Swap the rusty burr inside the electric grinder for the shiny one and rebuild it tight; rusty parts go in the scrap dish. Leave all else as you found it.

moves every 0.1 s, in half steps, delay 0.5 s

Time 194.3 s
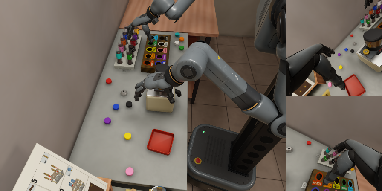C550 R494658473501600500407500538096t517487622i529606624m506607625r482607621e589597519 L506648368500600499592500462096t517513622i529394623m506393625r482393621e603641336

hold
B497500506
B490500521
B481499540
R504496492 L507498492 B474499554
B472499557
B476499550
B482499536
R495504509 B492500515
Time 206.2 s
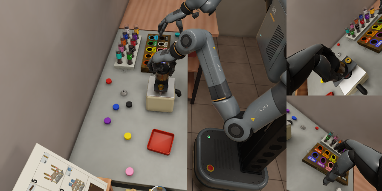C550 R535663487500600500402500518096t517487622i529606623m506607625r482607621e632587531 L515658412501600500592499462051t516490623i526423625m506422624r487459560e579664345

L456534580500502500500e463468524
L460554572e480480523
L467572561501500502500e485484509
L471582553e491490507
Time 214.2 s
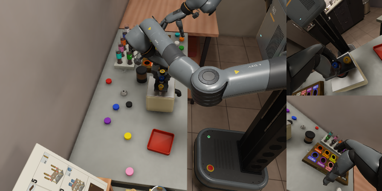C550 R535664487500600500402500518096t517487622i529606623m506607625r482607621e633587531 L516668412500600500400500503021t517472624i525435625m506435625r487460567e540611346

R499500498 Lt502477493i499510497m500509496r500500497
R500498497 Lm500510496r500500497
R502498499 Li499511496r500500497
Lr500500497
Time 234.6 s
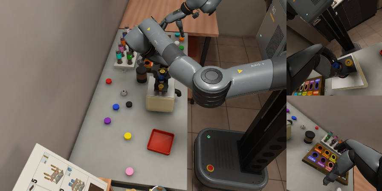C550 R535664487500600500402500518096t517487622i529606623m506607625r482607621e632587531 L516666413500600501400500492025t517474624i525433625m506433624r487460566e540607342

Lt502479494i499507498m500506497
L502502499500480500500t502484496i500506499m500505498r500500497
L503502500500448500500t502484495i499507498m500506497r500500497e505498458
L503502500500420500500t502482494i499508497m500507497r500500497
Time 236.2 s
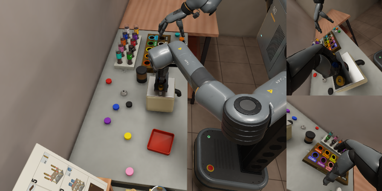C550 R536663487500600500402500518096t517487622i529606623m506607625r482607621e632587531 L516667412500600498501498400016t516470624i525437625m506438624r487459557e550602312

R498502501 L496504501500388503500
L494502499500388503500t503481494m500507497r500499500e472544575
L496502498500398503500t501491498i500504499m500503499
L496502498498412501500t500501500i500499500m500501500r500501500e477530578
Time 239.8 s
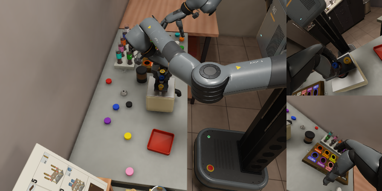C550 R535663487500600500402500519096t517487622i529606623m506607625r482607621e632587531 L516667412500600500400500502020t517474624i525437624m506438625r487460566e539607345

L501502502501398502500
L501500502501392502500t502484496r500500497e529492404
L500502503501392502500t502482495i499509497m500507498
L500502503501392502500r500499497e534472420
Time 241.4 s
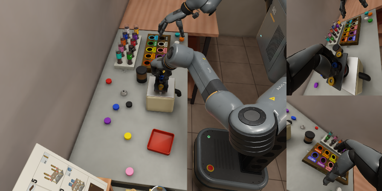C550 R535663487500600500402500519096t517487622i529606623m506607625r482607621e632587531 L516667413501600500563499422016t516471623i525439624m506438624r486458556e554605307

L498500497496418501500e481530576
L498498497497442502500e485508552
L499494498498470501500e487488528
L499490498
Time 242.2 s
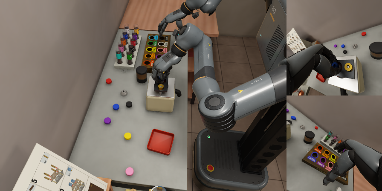C550 R535663488500600500402500519096t517487622i529606623m506607625r482607621e632587531 L515667413500600501590499544016t516471623i525439624m506438624r486458556e546623332

L500486497e493474498
L501470494498504501500e491464492
L498470484498516501500
L497478470499528498500
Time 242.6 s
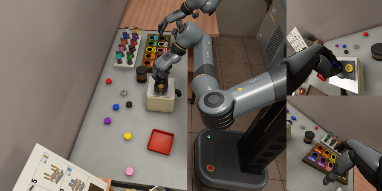C550 R535663487500600500402500519096t517487622i529606623m506607625r482607621e632587531 L515666412500600501589499545016t516471623i525439624m506438624r486458556e545621333

L494488459500534497500
L493496455502536499500
L493498455500536500500
L494500457500536500500
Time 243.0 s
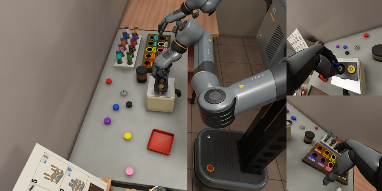C550 R535664487500600500402500519096t517487622i529606623m506607625r482607621e632587531 L515662412500600500591500542016t516471623i525439624m506438624r486458556e544617332

R501500502 L494502459502536499500
L494508459502536499500i499510497m500506498
L494526457500534500500
L494548459500532500500e541486455
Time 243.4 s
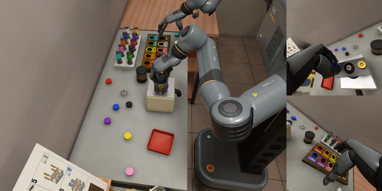C550 R535663487500600500402500519096t517487622i529606623m506607625r482607621e632587531 L513660403501600500598499518016t516471623i525439624m506438624r486458556e548612318

L495574468500526500500
L494594477500520500500
L497606480502518499500
L498608481503516500500
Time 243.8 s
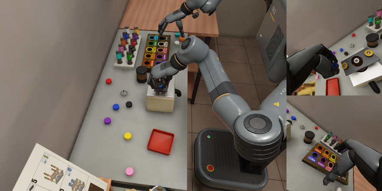C550 R535663487500600500402500519096t517487622i529606623m506607625r482607621e632587531 L512661394501600500600499491016t516471623i525438625m506438625r486458556e557607304

L498606481501516502500e513540500
L499600483500514500500e508538507
L499582488e506536508
L500564497500502500500
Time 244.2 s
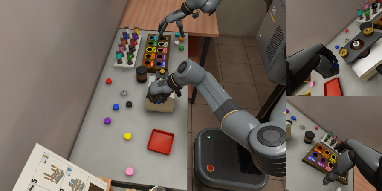C550 R535663487500600500402500519096t517487622i529606623m506607625r482607621e632587531 L511678387501600499596499472016t516471623i525438625m506438625r486458556e564609297

R500500500 L500542500
L500524500t502485496r500499500
Lt502489497i499508497m500504498
L502508499t502487496
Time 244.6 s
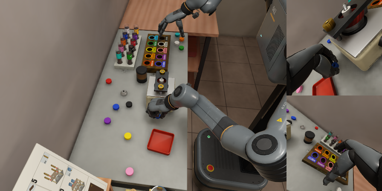C550 R535663487500600500402500519096t517487622i529606623m506607625r482607621e632587531 L510700383501600500592499462016t516471623i525438625m506438625r486458556e567617297

Lt502485496i499509497m500505498
Lt502483496i499510497m500506498
L500508500500500500500t502487496i499508497m500505498
Lt501495499i500503499m500502499
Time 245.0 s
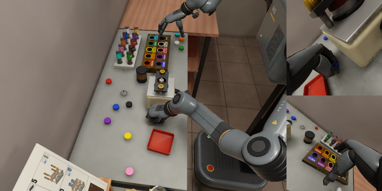C550 R535663487500600500402500519096t517487622i529606623m506607625r482607621e632587531 L510708383500600500592500461016t516471623i525439625m506438625r486457556e567623299

L502506499t500501500i500499500m500499500
Lt500501500i500498500m500498500
Lt500502500i500498500m500498500
Lt501503500i500497500m500497500
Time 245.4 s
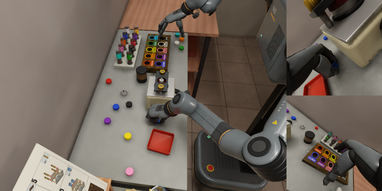C550 R535663487500600500402500519096t517487622i529606623m506607625r482607621e632587531 L510708383500600500592500461016t516471623i525439624m506438625r486457556e567623299

R500500500 Lt501506500i501493500m500493500r500501502
L500506497t501507500i501492500m500493500r500501505
Lt501507501i501492501m500493500r500501505
Lt501507501i501494501r500501505
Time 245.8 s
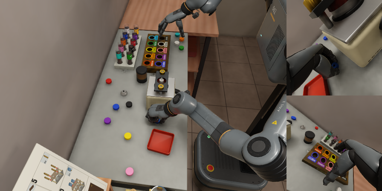C550 R535663487500600500402500519096t517487622i529606623m506607625r482607621e632587531 L510708383500600500592500461019t516472623i525437624m506436624r486457556e567623299

L500502497i500495501m500497501r500501505
L502490499t500499500i500498500m500500501r500502505
L500472500t500491499i500503500m500504499r500501502
L498446501500502500500t501483497i499508499m500508498r500500498
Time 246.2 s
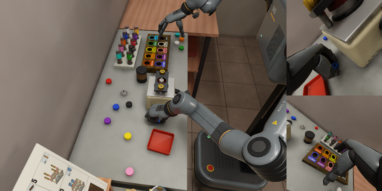C550 R535663487500600500402500519096t517487622i529606623m506607625r482607621e632587531 L510708383500600500592500461028t517476623i525432624m506431624r487458559e567623299

L501428504500506500500t501481496i499510498m500509497r500500497
L503414508500512500500t499505501i500498500m500499501r500500502e493440488
L503404510499516498500
L501398512499516498500t499513503
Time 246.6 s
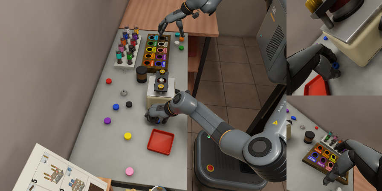C550 R535663487500600500402500519096t517487622i529606623m506607625r482607621e632587531 L510706383500600500592500461035t517479623i526428625m506428625r487460566e568623298

L501398512500516500500
L503402513500520500500
L505414516499524498500
L505440519500528500500
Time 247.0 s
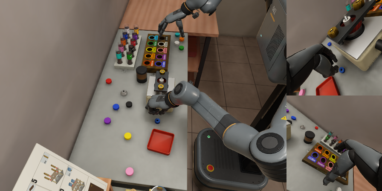C550 R535663487500600500402500519096t517487622i529606623m506607625r482607621e632587531 L510690384500600500589500455017t517467622i525434624m506434624r487460565e567614295

L506466523502532499500
L504484525502534499500
L504496525500534500500e484488515
L504502525500534500500
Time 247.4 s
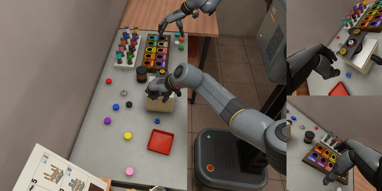C550 R535663487500600500402500519096t517487622i529606623m506607625r482607621e632587531 L511669387500600500582500443030t517476624i526430624m506430625r487460567e567600293

L504502525500536500500
L507504525500536500500
L506502523500534500500
L504502522499532498500
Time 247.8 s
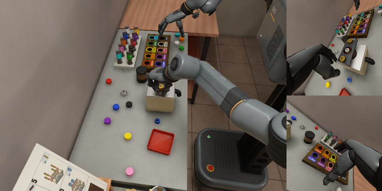C550 R535663487500600500402500519096t517487622i529606623m506607625r482607621e632587531 L512662392500600500567500425030t517476624i526430624m506430625r487460567e567594294

L504502518499532498500
L503502510500548500500
L500500500500566500500
L500500500500584500500e469534532
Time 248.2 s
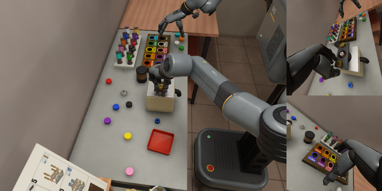C550 R535663487500600500402500519096t517487622i529606623m506607625r482607621e632587531 L513662398500600500545500410030t517476624i526430624m506430625r487460567e563593297

L501500502500596500500
L501500502500604497500
L500498500499608498500
L500498500499610498500
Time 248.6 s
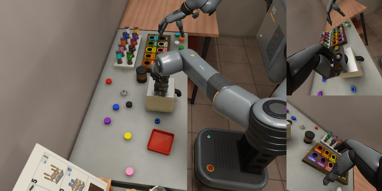C550 R535663487500600500402500519096t517487622i529606623m506607625r482607621e632587531 L514663401500600499514499401030t517476624i526430624m506430625r487460567e558593301

L500498500499610498500e457502592
L500500500497600500500
L499500498498584501500e476492570
L499500496497552500500
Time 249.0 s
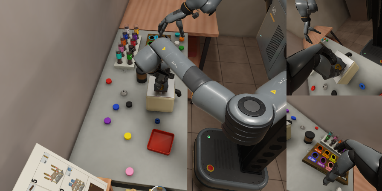C550 R535663487500600500402500519096t517487622i529606623m506607625r482607621e632587531 L514663401500600500446500416030t517477624i526430624m506430625r487460567e551600311

L499500496497520500500
L500500497498504501500
hold
hold
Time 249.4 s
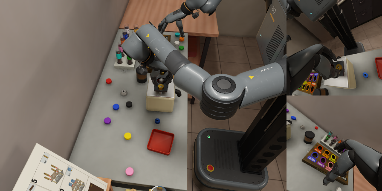C550 R535663487500600500402500519096t517487622i529606623m506607625r482607621e632587531 L514663401500600501403500478030t517477624i526430624m506430625r487460567e542603329

L500510500
L500520500
L501524502
L500522500
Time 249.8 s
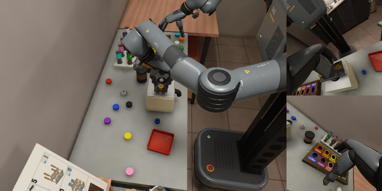C550 R535663487500600500402500519096t517487622i529606623m506607625r482607621e633588531 L514663401500600500400500494030t517477624i526430624m506430625r487460567e540602334

L500518500
L500514500
L501508502
hold
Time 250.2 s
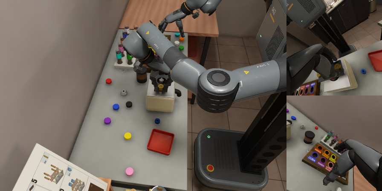C550 R535663487500600500402500519096t517487622i529606623m506607625r482607621e632588531 L514665401500600500400500493030t517477624i526430624m506430625r487460567e540603335

L500508500
Lm500499500
hold
L500504500
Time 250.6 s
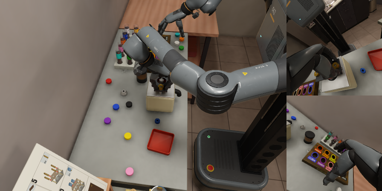C550 R535663487500600500402500519096t517487622i529606623m506607625r482607621e632588531 L514668401499600500400499493030t517476624i526430624m506430625r487460567e541605335

L500500500t500497500m500501501
L500498500t500494500i500504501m500504501
Li500504500m500505500
Lt500495500i500505500m500506500
L502500499t500500499i499506500m500506500
Lt500501500m500505500
Li500505500m500501500
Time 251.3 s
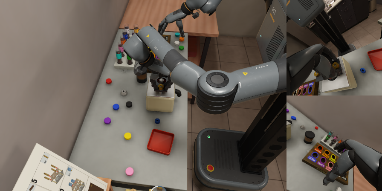C550 R535663487500600500402500519096t517487622i529606623m506607625r482607621e632588531 L514668401499600500400499493030t517476624i526430624m506430624r487460567e541605335

Lt500497499i500502499m500502499
Lt501488497i500505498m500505497r500500498
Lt502482495i499507497m500508496r500500497
Lt502484496
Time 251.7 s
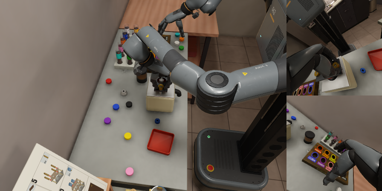C550 R535663487500600500402500519096t517487622i529606623m506607625r482607621e632588531 L514668401499600500400499493020t517472624i525435625m506436625r487460567e541605335

Lr500500497
Lr500500497
hold
Lr500500497
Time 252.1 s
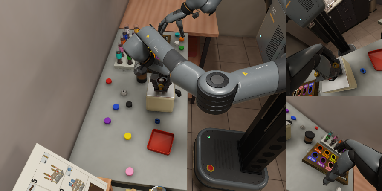C550 R535663487500600500402500519096t517487622i529606623m506607625r482607621e633588531 L514668401499600500400499493017t517472623i525438624m506438624r487459566e541605335

hold
L500498500500488500500
L500500500500474500500r500499497
L503500500500460500500
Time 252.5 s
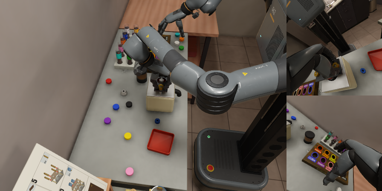C550 R535663487500600500402500519096t517487622i529606623m506607625r482607621e632588531 L514668401499600500400499493016t517471623i525438624m506439624r487459562e541605335

L501500502500446500500e512496460
L501500502501430502500
L502500503501414502500t502484495i499507498r500499499
L502500503500404500500e533484426
L501500502502404499500t502482494i499508497m500508497r500499499
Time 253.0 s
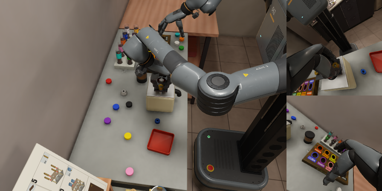C550 R535663487500600500402500519096t517487622i529606623m506607625r482607621e632588531 L514668401500600500401499484016t517471623i525438624m506439624r487459559e541605333

L500502503501404502500t502479493i499509497m500509496
L500502503501404502500t502478493i499510497e540468441
R501500502 L500502503501410502500
L500502503501418502500
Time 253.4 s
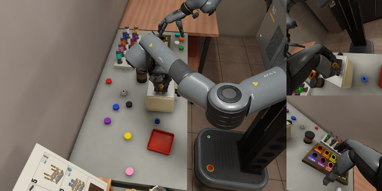C550 R535663487500600500402500519096t517487622i529606623m506607625r482607621e632587531 L514668401499600499422499438016t517471623i525438624m506439624r487458557e545604321

L498502501500424500500
Re500502500 L497502502500424500500e520520480
L498502504501424502500
L497500502501416502500
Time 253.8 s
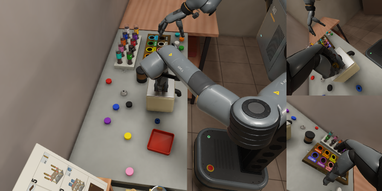C550 R535663487500600500402500519096t517487622i529606623m506607625r482607621e632587531 L514668401500600499482499402016t516471623i525438624m506439624r486457556e553598307

R497500500 L497502502501408502500
L497500502500402503500
L496500501498400501500
R501500502 L496500501498402501500t505478493e461546558
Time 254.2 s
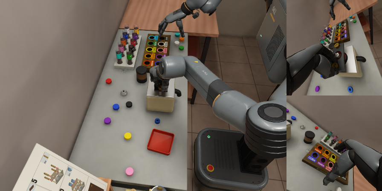C550 R535663487500600500402500519096t517487622i529606623m506607625r482607621e633587531 L514668401501600499539498408016t516471623i525439624m506439624r486457556e559597301

L496500501498404501500
L497500500497414502500
L497500500497432502500e472528562
L497500500497456500500
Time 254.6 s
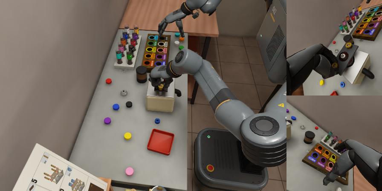C550 R535663487500600500402500519096t517487622i529606623m506607625r482607621e632588531 L514668401501600500588499452016t515471623i525439624m506439624r486457556e558607302

L497500500497482500500
hold
R499500498
hold
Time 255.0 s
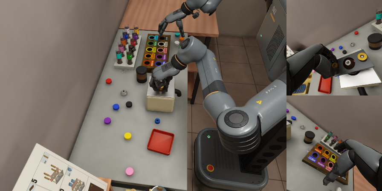C550 R535663487500600500402500519096t517487622i529606623m506607625r482607621e632588531 L514668401500600501598499518016t516471623i525439624m506439624r486457556e551617315

hold
hold
hold
hold
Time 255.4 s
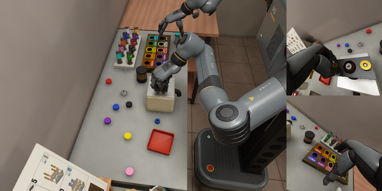C550 R535663487500600500402500519096t517487622i529606623m506607625r482607621e632587531 L514668401500600501593500537016t516471623i525439624m506439624r486457556e549618320

L498500501500504500500t503488497i500505499m500505499
L498498501500510500500t500499500i500501500m500501500
Lt500501500i500499500m500499500
L498496501499508498500t500501500i500499500m500499500
L498496501499528498500t500501499i500498499m500498499
R501500502 L500496500500552500500t500502500i500497500m500497500
L502496499500580500500m500498499
L500496497500600500500t500501500e539446429
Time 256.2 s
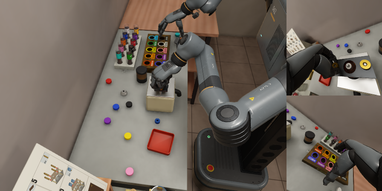C550 R535663487500600500402500519096t517487622i529606623m506607625r482607621e632588531 L514668401500600501594500534017t516472623i525438625m506438625r486457556e549618319

L500496497500608500500
L502496499502608499500t500499500i500499500m500499500r500501504
L503498500502598499500r500501505
Re500498500 L502498499500588497500t501499500i500499500m500498501r500501505e504442492
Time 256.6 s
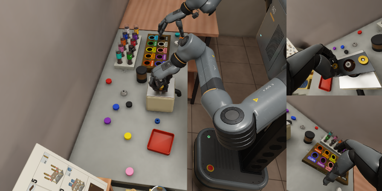C550 R535663487500600500402500519096t517487622i529606623m506607625r482607621e632587531 L513667402501600500599499513022t516474623i525436624m506436624r486457556e551615314

L502498499500582497500i500499500r500501505
L498498501502580499500r500501505
L498500501500576500500i500499500r500501504
L500498500500578500500e473496531
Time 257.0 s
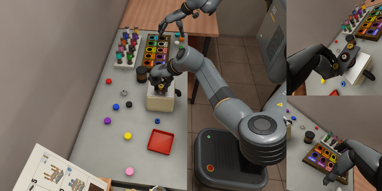C550 R535663487500600500402500519096t517487622i529606623m506607625r482607621e632587531 L514667401501600499580499440024t516475623i525434625m506434624r486458557e559604301

L502498499500584497500r500500501
L503496500500588497500r500500501
L503498500502598499500e459526558
L502500499500606500500
